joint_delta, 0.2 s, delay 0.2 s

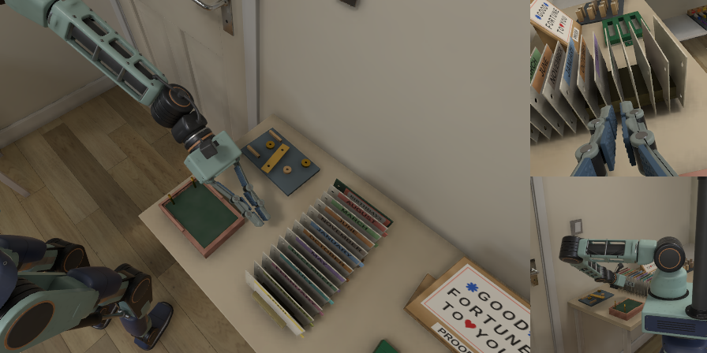R joints -7 86 -54 104 -13 16 -64, 289 -487 102, -36 -79 -49, -91 41 2, 8. Torso joints 426. Base. Camera 56 -579 676, 49 17 -86, 35 -94 2

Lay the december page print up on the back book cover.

R528513502485497484498501 B500500500
